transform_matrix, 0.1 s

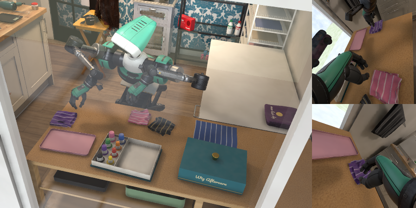R 629 -117 900, 9 -10 -99, 81 -57 14, 14, tips 15 32 124, 24 61 125, 6 61 125, -10 40 66, -22 39 60. L 486 175 945, -1 0 -100, -80 60 0, 17, tips 15 -31 124, 24 -63 125, 7 -62 125, -10 -41 66, -21 -39 59. Base. Camera 1789 809 1993, -76 -29 -59, -40 91 7
right matrix: 0.579 0.810 0.095 0.629 0.815 -0.570 -0.105 -0.117 -0.031 0.138 -0.990 0.900; gripper: 0.014; thumb: 0.015 0.032 0.124; index: 0.024 0.061 0.125; middle: 0.006 0.061 0.125; ring: -0.010 0.040 0.066; little: -0.022 0.039 0.060
left matrix: -0.597 -0.803 -0.008 0.486 -0.803 0.597 -0.005 0.175 0.008 0.004 -1.000 0.945; gripper: 0.017; thumb: 0.015 -0.031 0.124; index: 0.024 -0.063 0.125; middle: 0.007 -0.062 0.125; ring: -0.010 -0.041 0.066; little: -0.021 -0.039 0.059
base: 0.000 0.000 0.000

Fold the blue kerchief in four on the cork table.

right matrix: 0.474 0.878 0.061 0.623 0.880 -0.472 -0.049 -0.111 -0.014 0.077 -0.997 0.911; gripper: 0.015; thumb: 0.015 0.031 0.124; middle: 0.006 0.062 0.125; little: -0.021 0.039 0.059
left matrix: -0.596 -0.803 -0.008 0.486 -0.803 0.597 -0.004 0.175 0.008 0.004 -1.000 0.945; gripper: 0.016
